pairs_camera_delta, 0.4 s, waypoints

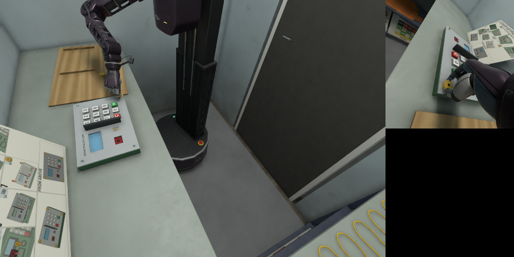R -350 -161 886, -7 64 77, 3 77 -64, 7, tips 9 27 103, 14 56 105, 5 37 53, -8 36 47, -18 35 43. Base. Camera 1501, 7 -64 -77

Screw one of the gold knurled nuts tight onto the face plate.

position x=-1 y=+0 z=-1 rotation rx=-0.5 ry=+3.8 rz=+4.9 grip=-7 thumb thumb_x=+16 thumb_y=+39 thumb_z=-26 index index_x=+10 index_y=-44 index_z=-28 middle middle_x=+0 middle_y=+0 middle_z=+0 ring ring_x=+0 ring_y=+0 ring_z=+0 little little_x=+0 little_y=+0 little_z=+0 | base forward=+0 left=+0 turn_left=+0.0
